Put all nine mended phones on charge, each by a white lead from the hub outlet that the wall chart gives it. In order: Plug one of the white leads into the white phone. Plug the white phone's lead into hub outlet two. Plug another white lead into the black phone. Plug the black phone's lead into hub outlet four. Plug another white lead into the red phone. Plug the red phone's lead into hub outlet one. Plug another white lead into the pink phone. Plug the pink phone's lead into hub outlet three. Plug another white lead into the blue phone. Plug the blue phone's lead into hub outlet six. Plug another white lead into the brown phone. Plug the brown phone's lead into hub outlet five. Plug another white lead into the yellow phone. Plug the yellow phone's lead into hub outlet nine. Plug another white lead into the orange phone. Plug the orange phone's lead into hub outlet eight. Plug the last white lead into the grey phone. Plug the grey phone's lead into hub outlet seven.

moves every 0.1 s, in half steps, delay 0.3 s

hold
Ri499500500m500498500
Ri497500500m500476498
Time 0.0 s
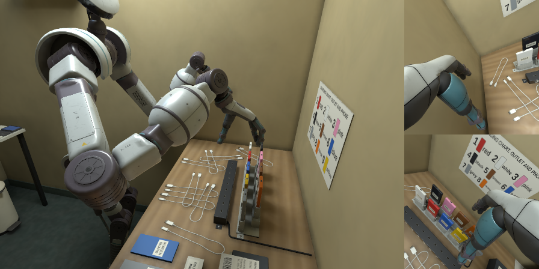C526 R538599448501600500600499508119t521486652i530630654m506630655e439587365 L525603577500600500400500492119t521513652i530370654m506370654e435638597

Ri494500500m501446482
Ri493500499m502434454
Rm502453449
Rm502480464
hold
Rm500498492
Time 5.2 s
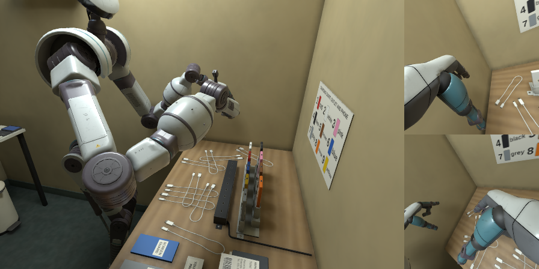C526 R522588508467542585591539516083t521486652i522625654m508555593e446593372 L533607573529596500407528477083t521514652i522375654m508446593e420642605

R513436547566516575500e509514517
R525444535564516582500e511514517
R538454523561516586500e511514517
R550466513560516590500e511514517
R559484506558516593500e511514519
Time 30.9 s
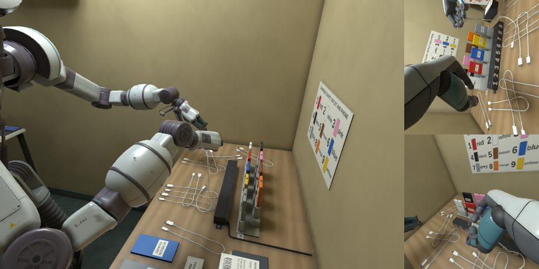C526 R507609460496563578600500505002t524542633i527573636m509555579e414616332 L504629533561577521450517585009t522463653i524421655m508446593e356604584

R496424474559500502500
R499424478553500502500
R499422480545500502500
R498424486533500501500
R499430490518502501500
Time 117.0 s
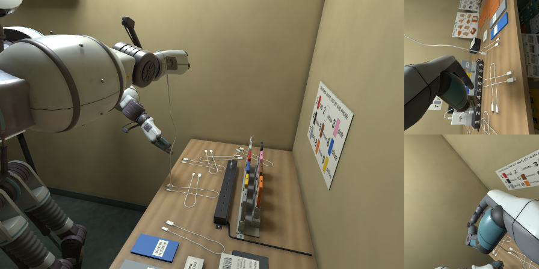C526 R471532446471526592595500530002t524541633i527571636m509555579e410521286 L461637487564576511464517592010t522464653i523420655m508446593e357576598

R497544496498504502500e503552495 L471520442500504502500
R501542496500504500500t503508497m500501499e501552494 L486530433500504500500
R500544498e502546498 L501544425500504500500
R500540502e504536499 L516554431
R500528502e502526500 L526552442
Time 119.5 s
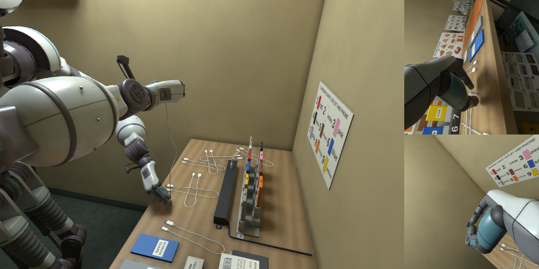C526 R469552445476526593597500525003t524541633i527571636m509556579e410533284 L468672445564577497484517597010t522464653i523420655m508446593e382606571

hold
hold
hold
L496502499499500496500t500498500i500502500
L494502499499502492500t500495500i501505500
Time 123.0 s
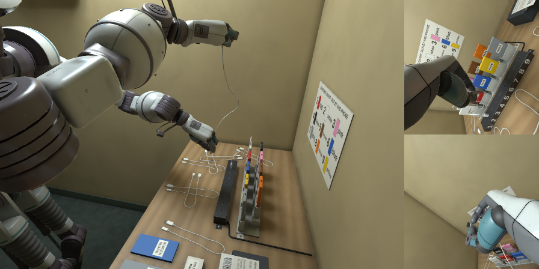C526 R523509461543526586589500455003t524541633i527571636m509556579e445532323 L517619470537584539415515550000t522454653i525432655m508445579e409600553

R609500557500514498500e541492601 L607498555500482500500
R610500559500514498500e536492606 L607496555500482500500
R609500557500514498500e530490609 L607498555500482500500
R605502553500512498500e526490609 L605502551500484500500
R597508544500512498500e519496600 L595508543500488500500
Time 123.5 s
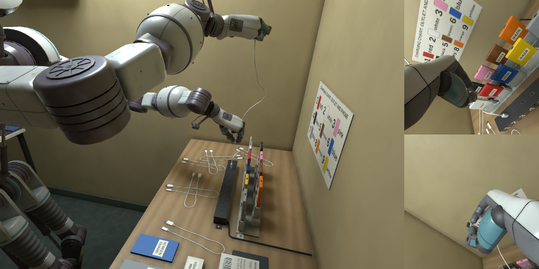C526 R554507476553526580583501445003t524541633i527571636m509556579e456529349 L546617486526586545406512532000t522454653i525432655m508445579e422593543

R586514536500510498500e513498589 L584512534500490500500t503487496m500499499
R566518523e508502566 L568516522
R548518511e504504544 L548518511
R531514502 L531514504501500496500
R514508502 L516510500
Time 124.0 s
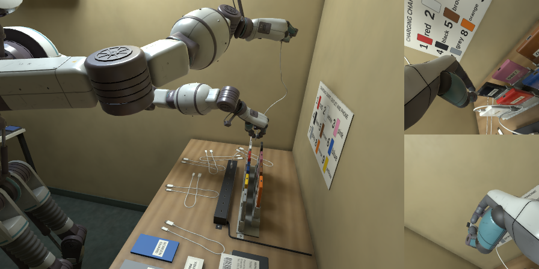C526 R579510487559527576579500438003t524541633i527571636m509556579e460528373 L570620497518587547402509520000t522454653i525432655m508444578e433584528

R506502501 L506504501
R500500502500502500500
hold
R500500502t501509496 L500502500
hold
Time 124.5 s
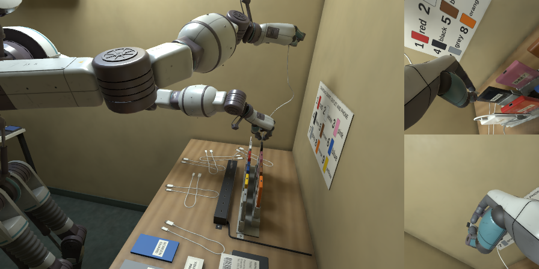C526 R583512487560526575578500438003t524541633i527571636m509556579e461529377 L574622497519586547403511520000t522454653i525432655m508444578e435583525

hold
hold
hold
hold
L500504498498494498500
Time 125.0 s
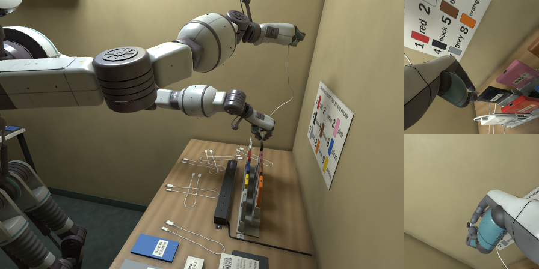C526 R583512487560526575578500437002t524541633i527571636m509556579e461529377 L574622497520586547403511520000t522454653i525432655m508444578e435583525

L500510498497488496500
L499512496497488494500
L498510498497488494500
L500508502498492498500
L503506506498498500500
L505504507498500500500
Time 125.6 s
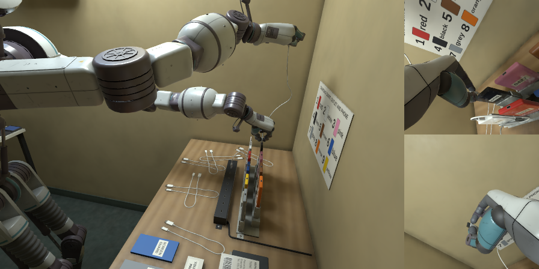C526 R583512487560526575578500437002t524541633i527571636m509556579e461529377 L574624497519586547402514512000t522454653i525432655m508444578e435585523

L505504505
L505504503
L503504504
L501504504502500500500
L500504502506500499500
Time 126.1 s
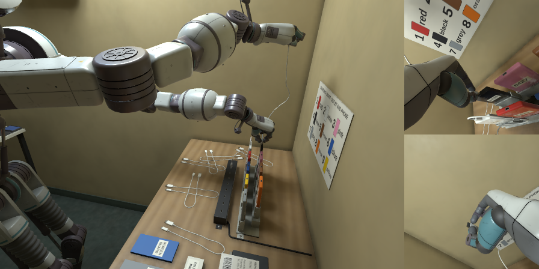C526 R583512487560526575578500437002t524541633i527571636m509556579e461529377 L575625498518587546402515510000t522454653i525432655m508444578e435585522

L499506496516500496500
L497508492523500495500
L496510488527500492500
L496510488525500492500
L497510492516500496500
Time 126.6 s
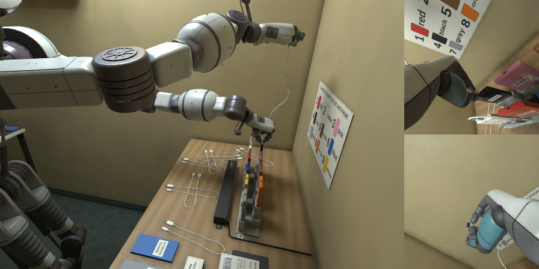C526 R583512487560526575578500437002t524541633i527571636m509556579e461529377 L575626498519583552402516511000t522454653i525432655m508444578e435586521

L500508500
hold
hold
hold
hold
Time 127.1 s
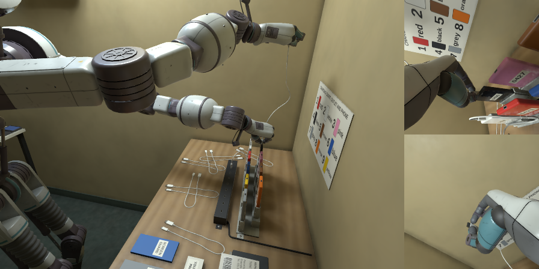C526 R583512487560526575578500437002t524541633i527571636m509556579e461529377 L575626497523574564403518514000t522453653i525432655m508444578e435587519

L503506504501500506500t503486495i502514495
L503506504502502512500
L501508504
L496508501i502515494
L496510499500498500500
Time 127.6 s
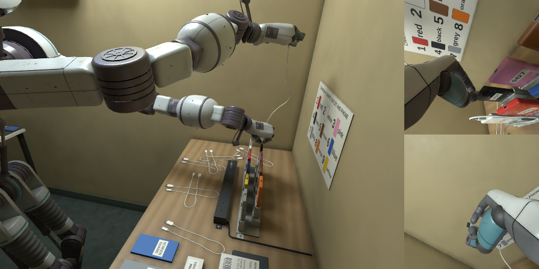C526 R583512487560526575578500437002t524541633i527571636m509556579e461529377 L575626497521574564402516514000t522453653i525432655m508444578e436586518

hold
L500512502500498500500
hold
L498512502500500500500
hold
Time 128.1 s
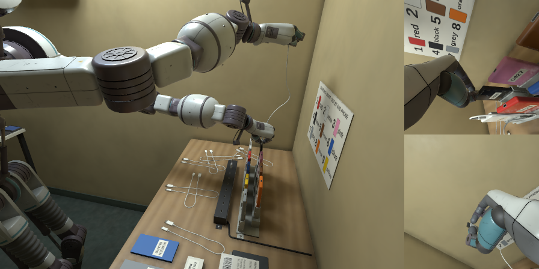C526 R583512487560526575578500437002t524541633i527571636m509556579e461529377 L574626496520574564402514514000t522452652i524431655m508444578e436586517

hold
hold
hold
hold
L501510504
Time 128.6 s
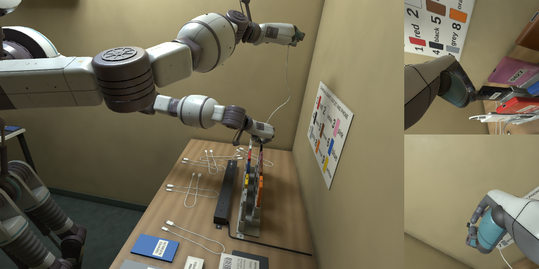C526 R583512487560526575578500437002t524541633i527571636m509556579e461529377 L574626496520574564402515514000t521452652i524431655m508444578e436586518

L501512504500498500500t505483494i504520492
L497516507499498496500i504521492
L495520507497498494500t505482494
L497520507497496494500
L497522507
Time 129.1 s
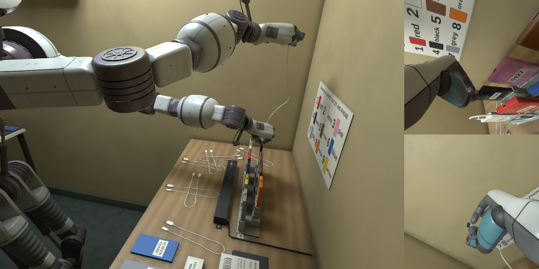C526 R583512487560526575578500437002t524541633i527571636m509556579e461529377 L574627496521574564402516513000t521452652i525431655m508444578e435587518

L497524505500498498500
L499524506
L499520506t507485495
L499520506
L501522508
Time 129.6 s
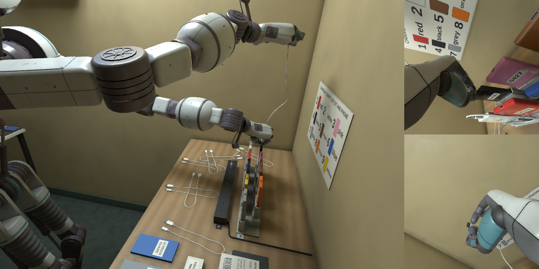C526 R583512487560526575578500437002t524541633i527571636m509556579e461529377 L573628497523574564403521511000t520450652i526430655m508444578e434589519

hold
Lt504484494i502523491
hold
hold
hold
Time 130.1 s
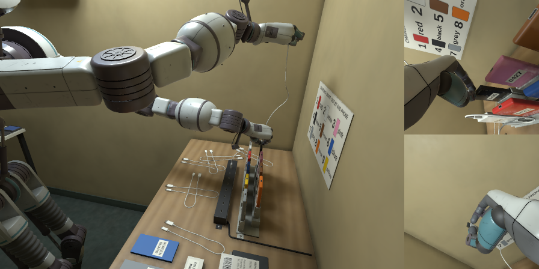C526 R583512487561526575578500437002t524541633i527571636m509556579e461529377 L574628497524574564403522511000t519450651i526430655m508444578e434589519

L499518508
hold
L501516508t503492498i502512496
L503510506501500504500t500501500i500501500
L505506505501502506500i500499500
L507500503501504506500
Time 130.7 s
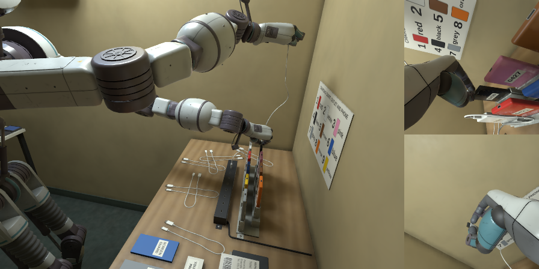C526 R583512487561526575578500437002t524541633i527571636m509556579e461529377 L573629496523574563403521511000t517449651i524429655m508444578e434589519

L504494499t501500500
L499494494500500502500t501501500i500499500
L494492487t500505500i499495499m500500501e504492499
L489488479498500500500t502511501i499491499m500500502
R502506500 L473486482494500499500t503513501i499491499m500502509
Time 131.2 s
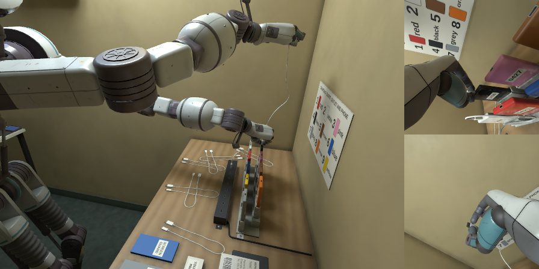C526 R583512487560526575578500437002t524541633i527571636m509556579e461528377 L574629497522574564402518513000t517452652i524427656m508444578e435588518

R502508500 L452484491486500498500t503509501m500501506
R500510502 L428484506478500499500i500498500m500501508
R499508504 L404484520469502498500m500500506e434540601
R498508502 L389482530463502495500m500500506e417542613
R498510502 L382482535459500496500e407540609
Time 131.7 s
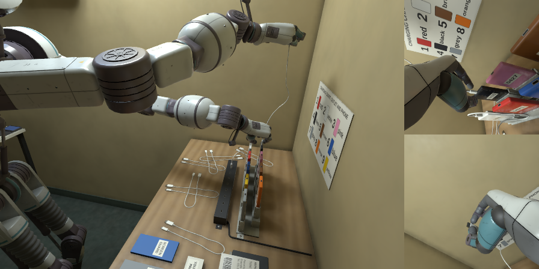C526 R583512487560526575578500437002t524541633i527571636m509556579e461529377 L567624492523578558403520512013t520465653i523417655m509446585e430592528

R496514501 L388484533457500498500m500500502e405536599
R494518501500502500500 L401484529455502496500e405530587
R488528502500504500500 L419488526451502497500e406526574
R480528505500506500500 L437486525445502496500e412522563
R477532505500506500500 L449488524441502496500e415522553
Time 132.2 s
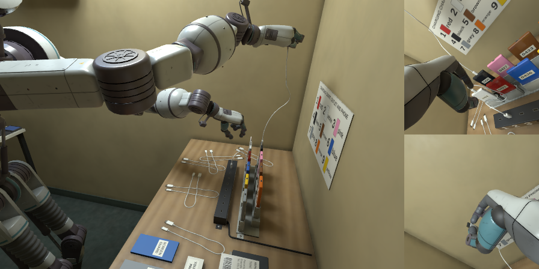C526 R582514487561526575578500437002t524541633i527571636m509556579e461531376 L537619499529592526404529505014t521466653i523418655m509446592e405602556

R475538506500506500500 L457492522441502494500e416522545
R473534506500508500500 L465490521440502493500
R473538506498508500500 L464492519438502493500
R473540506498508500500e500518500 L462496520438502493500
R473538506500508502500e500516500 L464494519438502493500
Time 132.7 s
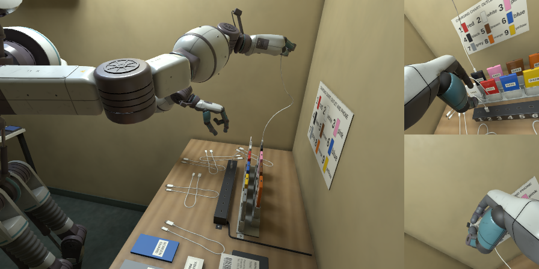C526 R576522488565525572574500433002t524541633i527571636m509556579e461536375 L522615502535591477406533491014t521466653i523418655m509446593e381608570

R471538508500508502500e501528504 L464494517438502493500
R471542508500508500500e499548510 L464496517438502493500
R471540508500508500500e497552510 L470496515442502492500
R469538507500508500500e495550509 L479496511448502491500
R466538505500508500500e494556511 L485500508452502493500e470504502
